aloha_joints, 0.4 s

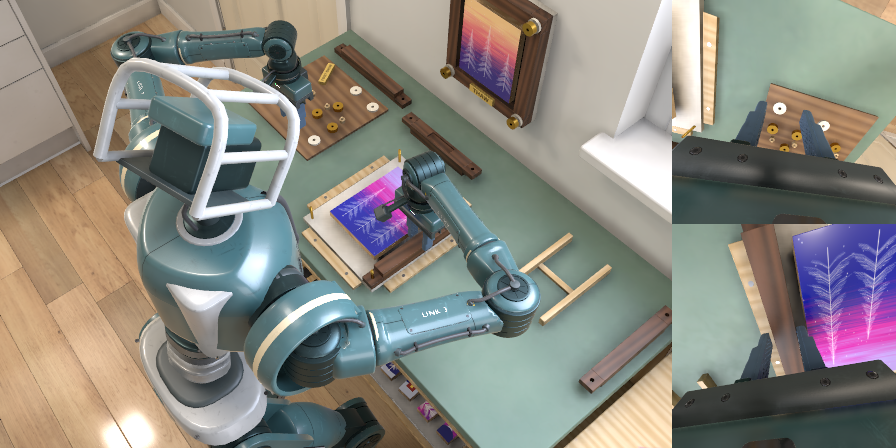R joints 83 24 -90 103 -96 89 -102, 414 -45 53, -1 1 -100, -2 100 1, 33. L joints 85 77 -79 120 93 -96 48, 370 339 127, 0 -1 -100, -10 99 -1, 44. Torso joints 349. Base. Camera -145 -674 1261, 30 51 -81, 81 -58 -7
[1.491, 1.351, -1.374, 2.088, 1.623, -1.678, 0.843, 0.40, 1.454, 0.419, -1.569, 1.799, -1.677, 1.545, -1.783, 0.30, 0.349, 0.000, 0.000, 0.000]

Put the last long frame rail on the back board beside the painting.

[1.444, 1.379, -1.364, 1.842, 1.578, -1.651, 1.190, 0.40, 1.507, 0.590, -1.515, 1.928, -1.605, 1.603, -1.828, 0.30, 0.349, 0.000, 0.000, 0.000]
